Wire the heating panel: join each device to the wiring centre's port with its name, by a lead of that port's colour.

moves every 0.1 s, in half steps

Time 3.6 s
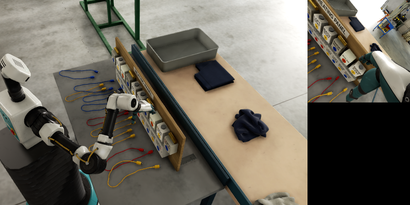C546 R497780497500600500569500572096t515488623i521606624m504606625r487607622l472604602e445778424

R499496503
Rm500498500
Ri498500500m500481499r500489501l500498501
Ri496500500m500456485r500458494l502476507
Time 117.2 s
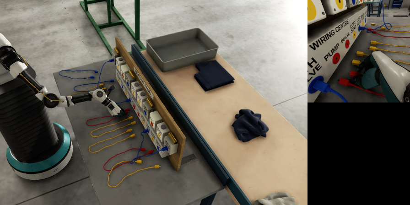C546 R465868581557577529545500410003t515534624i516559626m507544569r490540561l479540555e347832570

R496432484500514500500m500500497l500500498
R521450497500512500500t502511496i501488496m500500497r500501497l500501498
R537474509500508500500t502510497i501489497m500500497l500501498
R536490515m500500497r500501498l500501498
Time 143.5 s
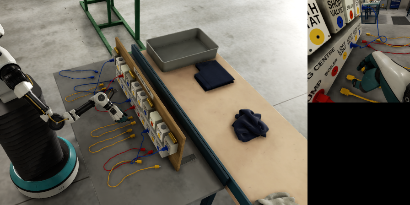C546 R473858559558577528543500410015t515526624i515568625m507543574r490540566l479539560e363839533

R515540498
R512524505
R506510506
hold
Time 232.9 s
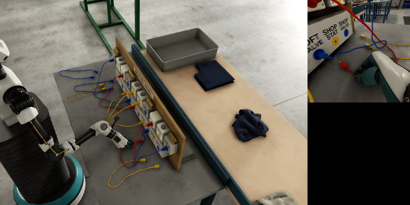C546 R480872520554576536556500417000t517542625i516553626m507544566r490541559l479540554e372845481

R459498504500492500500t499509497l500501499
R457500505500494500500t499510496i502489496m500501498r499501498l500501499
R462500505498494501500t499512496i502488496l500501498
R467500507498494501500t500512496i503487495
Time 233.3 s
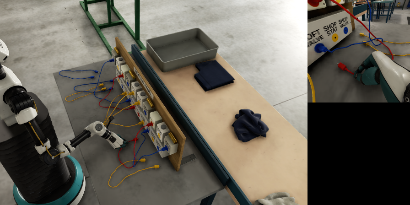C546 R472872521552576538560500420000t517543624i516553626m507545564r490542557l478541552e367845476

R480498504t499507497i501491497m500500501r500500501l501500500
R490498503t499496499i500502499m500499505r501498503l500500501
R496494502t498485500i498513500m500500506r500499507l500499504
R499490503t498483500i498517500m500500506r500499505
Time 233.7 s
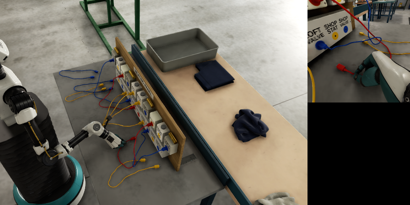C546 R470872521551577539561500421000t516539624i517556626m507544568r490540560l478541553e365845475

R499482503t499485501i499512500m500499505l501497504
R499478503t499494500m500499504r500500502l501498503
R498478501t500499500r500500502l501499503
R498480501r500500502
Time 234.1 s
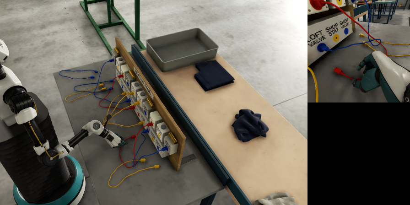C546 R470869521551577539561500421015t515526624i516568626m507544574r490540565l479538558e366844474

R501486502
R499492503r500500501l500501501
hold
hold
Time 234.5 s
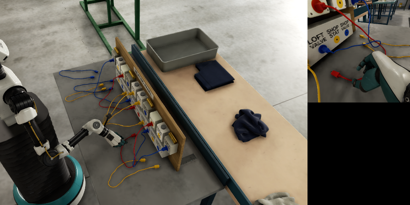C546 R470867521551577539561500421015t515526624i516568626m507544574r490540566l479539559e367844473

hold
hold
hold
hold
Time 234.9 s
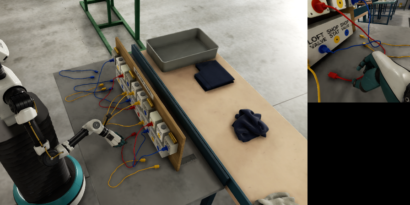C546 R470867521551577539561500421015t515526624i516568626m507544574r490540566l479539560e367844473

hold
hold
hold
hold
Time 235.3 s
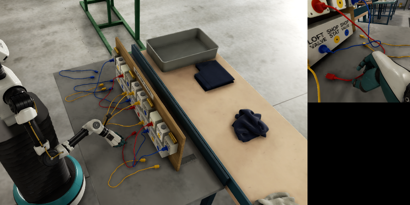C546 R470867521551577539561500421015t515526624i516568626m507544574r490540566l479539560e367844473

hold
hold
hold
hold
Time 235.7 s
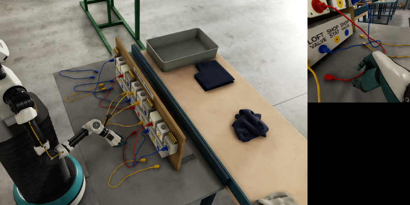C546 R470867521551577539561500421015t515526624i516568626m507544574r490540566l479539560e367844473

hold
hold
hold
hold
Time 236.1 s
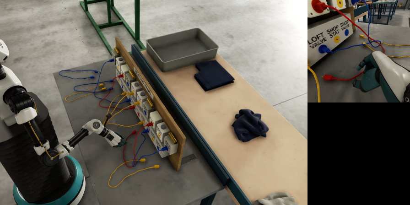C546 R470867521551577539561500421015t515526624i516568626m507544574r490540566l479539560e367844473

hold
hold
R509498516500496500500
R518498533500494500500
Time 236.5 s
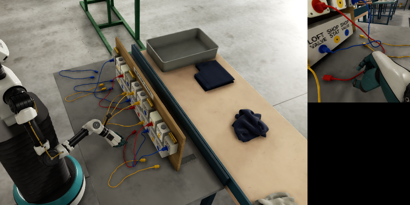C546 R470867522551577539562500421015t515526624i516568626m507544574r490540566l479539560e367844474

R529498548502492499500
R534496557502490499500
R539498558500492500500
R540498556500494500500
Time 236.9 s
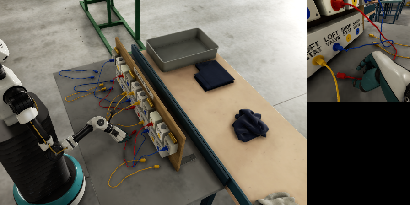C546 R477868532548576543566500425015t515526624i516568626m507544574r490540566l479539560e371848487

R534496541
R524496528500498500500
R512496514
hold
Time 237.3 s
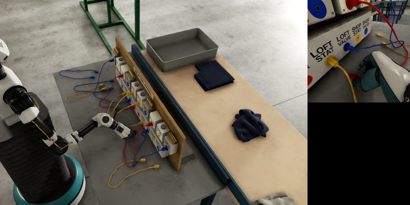C546 R482868539547577544568500426015t515526624i516568626m507544574r490540566l479539560e374849496

hold
hold
hold
R499500503500496500500
R501504506500494500500
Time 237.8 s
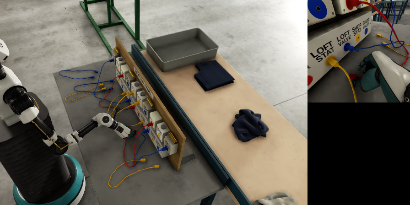C546 R482868539547577544568500427015t515526624i516568626m507544574r490540566l479539560e374849496

R503512510500492500500
R504514511499492498500
R505514509499494498500
R503508505
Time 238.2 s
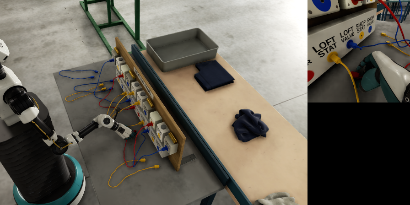C546 R483871541545577546572500430015t515526624i516568626m507544574r490540566l479539560e374849497

hold
hold
hold
Rt500505500i500495500
hold
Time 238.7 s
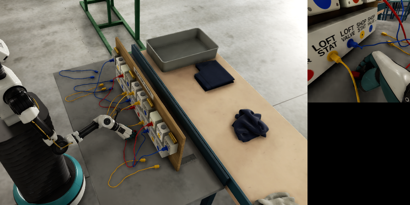C546 R484872541545576546572500430013t515527624i516567626m507544574r490540566l479539560e374849497

Rt500505500i500494500
Rt500504500i500494500
Rt500504500i500494500
Rt500504500i501494500
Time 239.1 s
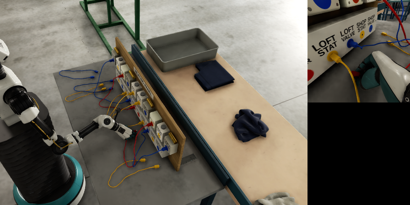C546 R484872541545576546572500430005t515532625i515560626m507544574r490540566l479539560e374849497

Rt500505499i501494498
Rt501513495i502486494m500500498r500500497l500500498
R498498501t502521492i503479491m500500497
Rt503523491i504479491m500500497r500500497l501500497
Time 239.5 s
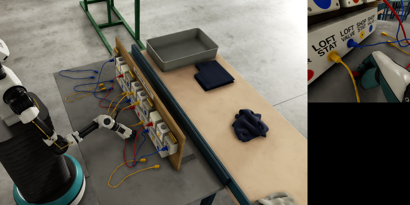C546 R484872541545576546572500430003t515533624i516558625m507544572r490540564l479539558e374849497

Ri504479491m500500497r500500497
Rm500500497r500500497l501501498
Ri502478491m500500497r500500497l500500498
Rm500500497r500500497l500500498
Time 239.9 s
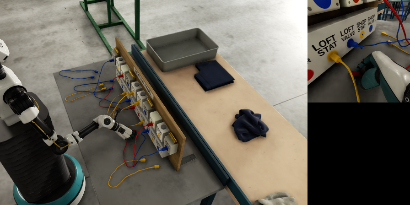C546 R484872541545576546572500430002t515534624i520558626m507544568r490540561l479540555e374849497

hold
Rt505521492i498478490m500500497r500501497l500501498
hold
Rt507521492m500500497l500501498
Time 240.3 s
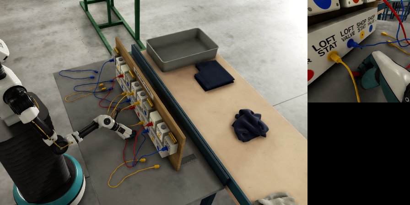C546 R484872541545576546572500430002t515534624i516558626m507544565r490541558l479540553e374849497

R497492495i504479491m500501498r500501499
R494480481
R491460471
R488440470500502500500t502522492r499501499l500501499
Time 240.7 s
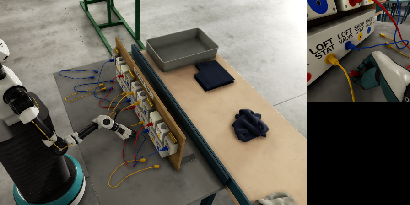C546 R483869538545576546572500430003t518534624i516558626m507545563r490542557l479541552e375848493

R486428483501504502500
R481426503
R478432526500498500500
R476442548500494500500
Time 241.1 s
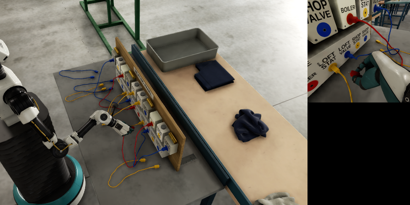C546 R480855537545576546571501430003t518534624i516558626m507545563r490542556l478542551e377846489

R475460562t501522491r500501500
R473482572500502500500
R475502575500510500500
R477514574500516500500
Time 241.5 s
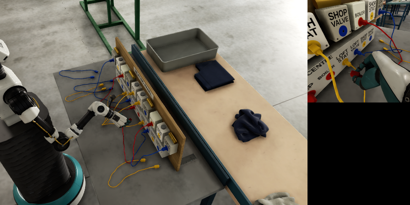C546 R475851550545577546570501429003t517534624i516558626m507545563r490543556l478542551e374850506

R483518569500522500500i503478490
R493518554500526500500
R506516540499526498500t501522492i501476490
R514512526499526498500
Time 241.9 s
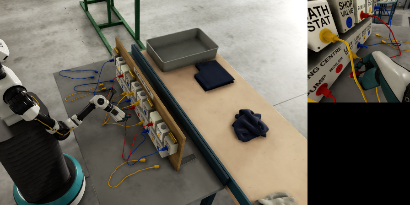C546 R474855561552577537558500418000t512536623i524557626m507545563r490543556l478542551e370850526

R518510520500528500500
R518506513500528500500
R517506511500524500500t507523492i503476489
R513504507500518500500
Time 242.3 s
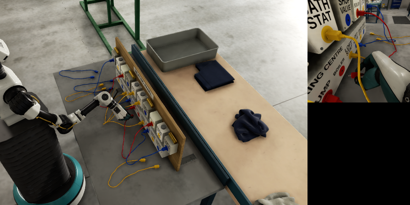C546 R478858564558577527542500409002t510534624i516558626m507545563r490543556l478542551e374846534

R507500505500512500500
hold
hold
hold
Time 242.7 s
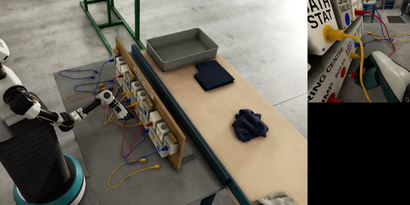C546 R480858564559577524537500407002t510534624i516557626m507545563r490543556l478542551e376844537

hold
R501498502501504497500
R502498504502510495500
R504496507502518492500
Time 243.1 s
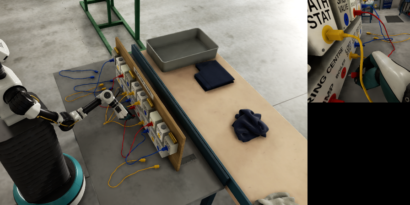C546 R480858564562575522533500406002t510534624i516557626m507545563r490543556l478542551e376844537

R506494506503522489500
R506496506503520489500
R505496504502516492500
R505498504
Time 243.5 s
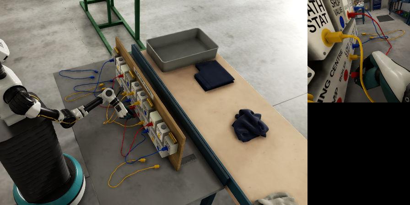C546 R482858565569571515521500402002t510534624i516558626m507545563r490543556l478542551e377841541

R507496505
R507496505
R507496505500502500500
R507498508500504500500
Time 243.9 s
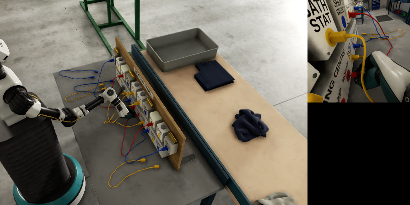C546 R484858566569571514520500402002t510534624i516558626m507545563r490543556l478542551e379840542

R505496509500506500500
R502496508
hold
hold
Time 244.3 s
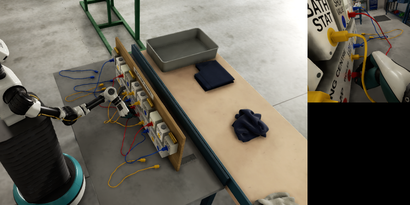C546 R484858567569571513518500402002t510534624i516558626m507545563r490543556l478542551e380838544

R505498509499504498500t508528489i506472487
R508498514499506498500t509534484i507466481
R512498518500508500500t509535483i507465480
R515500519500506500500i508464480
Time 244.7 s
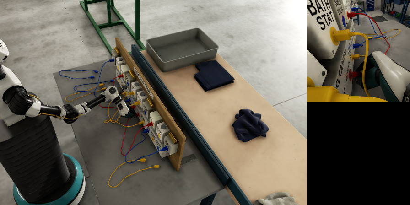C546 R486858568570571509513500401000t507537623i516559626m507545563r490543556l478542551e382835546

R518498520
R514502517t512532485
R511500517
hold
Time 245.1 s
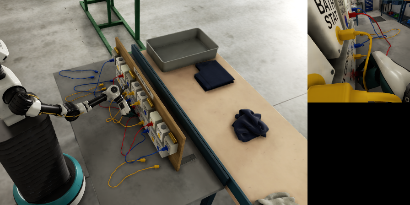C546 R487858569570571508512499401000t504540622i516560626m507545563r490543556l478542551e384832548

hold
hold
R507498512
R507496512
R509496511502498499500
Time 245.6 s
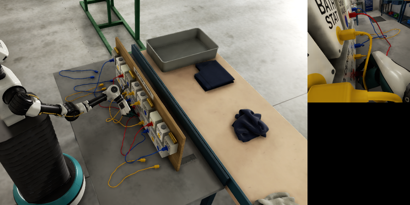C546 R487858569570571508512499401000t504540621i516560626m507545563r490543556l478542551e384832549

R509496513
R512496514
R513498516
hold
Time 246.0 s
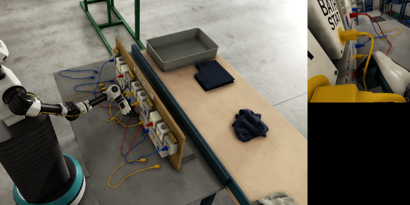C546 R488858569570571508511500401000t503541621i516561627m507545563r490543556l478542551e385831549

hold
R507500512
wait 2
R504498507t515525489i507464482l500500501
R501498502t513510497i504480492m500499505r500499504
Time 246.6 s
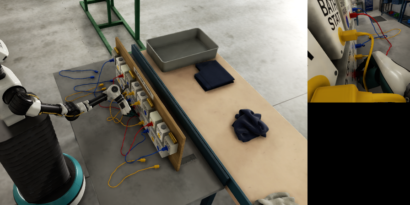C546 R488858569570571508512500401000t504541621i516561627m507545563r490543556l478542551e385832549

R500498500t509492502i500500498m499499509r500497508l501498504
R501498497500494500500t508486503i498507499m499499506r500498505l501497507
R503496496500492500500t510485503i498508499m500500506
R497496495500490500500t510486502i498507499m500499503r500500502
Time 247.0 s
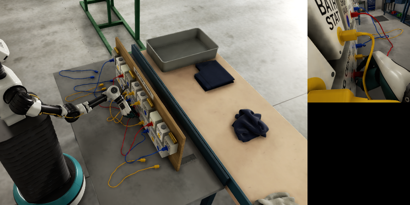C546 R488858568570571511515500401008t510532623i516567625m506543572r490541562l479539558e384834547

R493494495500488500500t510486502i499503500m500500502l500500502
R487490493500486500500t510487502i499500500m500500501r500500502
R476486490500486500500t509490502r500500502
R465482483499484503500i500499500
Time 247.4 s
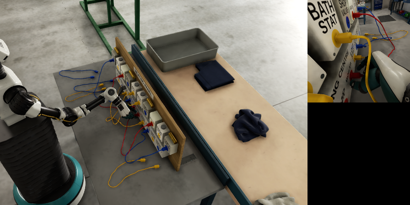C546 R485857567568571517525500403022t520519625i515569625m506543574r490540565l478539559e380839543

R449478473498480508500t501500500
R442468461497476511500t495506499
R453452444496478509500t494507499
R474436432497482506500
